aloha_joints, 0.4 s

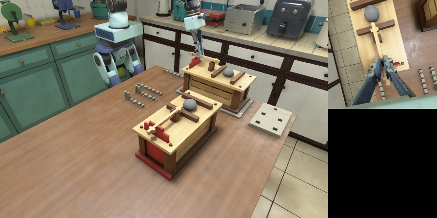R joints 4 44 -2 71 4 47 -8, 721 -50 226, 31 1 -95, 2 -100 -1, 9. Torso joints 393. Base. Camera 1223 -959 625, -51 62 -60, 77 64 0
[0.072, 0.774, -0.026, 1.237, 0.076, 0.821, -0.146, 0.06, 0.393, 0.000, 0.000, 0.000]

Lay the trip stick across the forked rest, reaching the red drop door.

[0.063, 0.781, -0.031, 1.260, 0.070, 0.782, -0.139, 0.00, 0.393, 0.000, 0.000, 0.000]
